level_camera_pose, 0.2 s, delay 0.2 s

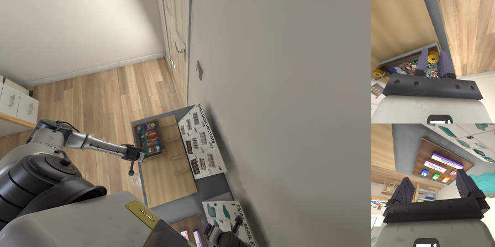R 127 719 -244, -17 98 -13, 79 6 -61, 94. L -304 919 115, 0 100 0, -96 0 26, 24. Base. Camera 1796, 0 93 36, 100 0 0
R532680189483598487579506439094 L424730279500600500404500526024 B500500500

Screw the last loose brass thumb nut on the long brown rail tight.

L424730279500600500404500528047
